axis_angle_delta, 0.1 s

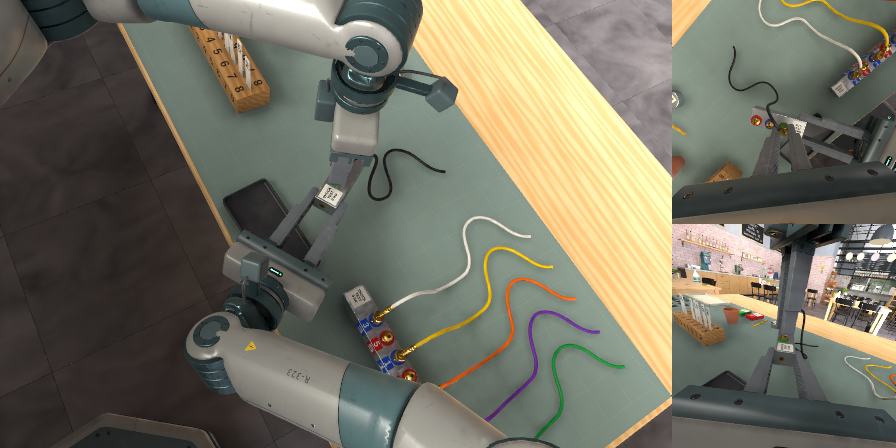R 615 215 87, 87 42 -26, 43 -90 0, 35. L 647 236 132, -1 0 -100, -65 -76 0, 15. Camera 375 1 731, 33 26 -91, 80 -58 13

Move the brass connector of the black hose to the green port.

right position: -0.1 0.0 -0.1; rotation: -0.87 0.12 0.48 0.2; gripper: 2.5
left position: 0.0 -0.1 -0.1; rotation: -0.07 0.07 0.99 0.8; gripper: 2.5
